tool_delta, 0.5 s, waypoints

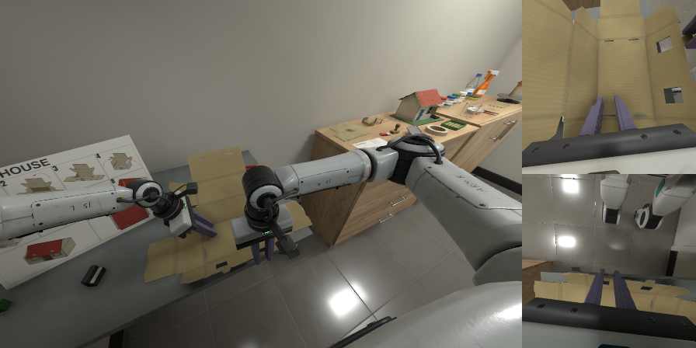R 4 474 220, 1 100 -1, -94 1 -34, 21. L -170 521 335, 39 90 21, 46 0 -89, 26. Base. Camera 540, 0 64 77, 100 0 0

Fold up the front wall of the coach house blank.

R430502476499498500494 L495503510499499500499 B500500500
